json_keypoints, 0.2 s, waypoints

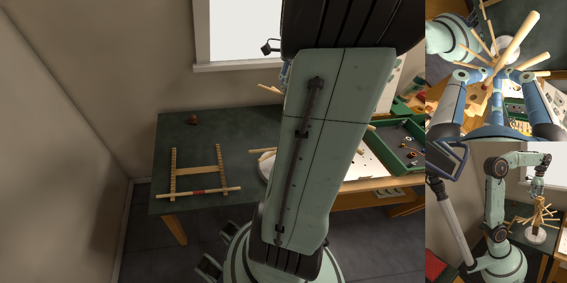R 119 -336 352, -15 24 -96, -1 -97 -24, 5, tips 0 -14 145, 5 6 142, -6 7 143. Base. Head -52 51. Camera 22 150 682, 39 -49 -78, -79 -62 0
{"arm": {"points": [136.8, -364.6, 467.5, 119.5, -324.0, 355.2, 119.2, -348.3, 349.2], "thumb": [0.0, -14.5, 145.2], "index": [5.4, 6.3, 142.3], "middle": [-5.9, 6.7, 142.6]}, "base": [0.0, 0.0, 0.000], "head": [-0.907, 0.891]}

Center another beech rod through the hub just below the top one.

{"arm": {"points": [122.2, -364.8, 467.7, 104.7, -326.6, 354.8, 104.4, -346.1, 350.1], "thumb": [0.0, 1.3, 136.6], "index": [-6.1, -4.0, 133.4], "middle": [5.5, -3.5, 133.5]}, "base": [-0.3, 0.0, 0.000]}
